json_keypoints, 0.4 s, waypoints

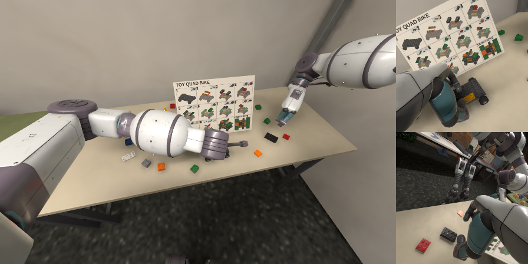R 724 -358 127, 0 0 -100, -84 54 0, 26, tips 24 26 133, 25 90 135, 9 55 93. L 567 -40 49, 0 -16 -99, -96 -26 4, 11, tips 25 -36 133, 26 -80 135, 8 -55 89. Base. Head 6 51. Camera 218 8 606, 63 7 -77, 11 -99 0
{"right": {"points": [723.4, -357.9, 247.5, 743.0, -370.5, 127.6, 704.4, -346.0, 127.4], "thumb": [24.0, 26.3, 133.3], "index": [24.9, 90.3, 134.9], "middle": [8.6, 54.5, 92.6]}, "left": {"points": [567.0, -21.3, 167.2, 552.2, -44.6, 49.4, 582.5, -36.3, 48.1], "thumb": [24.5, -35.5, 133.3], "index": [26.1, -80.0, 135.2], "middle": [8.4, -54.6, 88.9]}, "base": [0.0, 0.0, 0.000], "head": [0.109, 0.885]}

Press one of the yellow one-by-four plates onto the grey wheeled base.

{"right": {"points": [723.3, -357.9, 247.6, 742.9, -370.5, 127.7, 704.3, -345.9, 127.5], "thumb": [23.8, 25.8, 133.1], "index": [24.9, 90.5, 134.9], "middle": [8.0, 54.4, 92.5]}, "left": {"points": [562.8, -32.0, 169.7, 558.3, -43.7, 49.4, 588.4, -35.5, 51.5], "thumb": [24.4, -35.5, 133.2], "index": [26.1, -80.3, 135.2], "middle": [8.4, -54.7, 92.7]}}
